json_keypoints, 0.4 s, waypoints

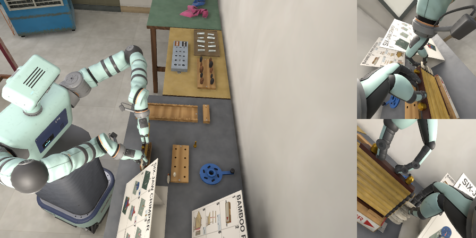R 544 44 127, 26 11 -96, 93 24 28, 5, tips 11 29 105, 17 47 106, 4 47 105. L 510 133 172, -4 4 -100, -64 76 6, 21, tips 13 -23 105, 18 -56 105, 4 -56 105. Base. Camera 837 -374 1063, -20 59 -78, 93 37 5
{"right": {"points": [513.7, 30.7, 242.3, 532.6, 41.3, 123.6, 556.1, 47.4, 130.5], "thumb": [11.0, 29.3, 104.7], "index": [17.1, 46.9, 105.5], "middle": [3.7, 47.3, 104.9]}, "left": {"points": [515.3, 127.9, 291.5, 497.2, 148.7, 172.9, 523.3, 117.7, 170.5], "thumb": [12.7, -22.9, 104.8], "index": [17.8, -55.9, 104.6], "middle": [3.5, -56.3, 105.4]}, "base": [0.0, 0.0, 0.000]}

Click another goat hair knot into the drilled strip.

{"right": {"points": [511.3, 37.6, 241.7, 532.4, 49.1, 123.7, 551.0, 53.9, 129.2], "thumb": [16.3, 59.2, 90.2], "index": [16.4, 27.0, 95.7], "middle": [3.9, 37.5, 99.8]}, "left": {"points": [517.1, 125.7, 284.3, 495.3, 150.7, 166.4, 526.9, 113.4, 162.8], "index": [19.3, -73.4, 106.7], "middle": [3.8, -56.2, 105.4]}, "base": [0.0, 0.1, 0.000]}
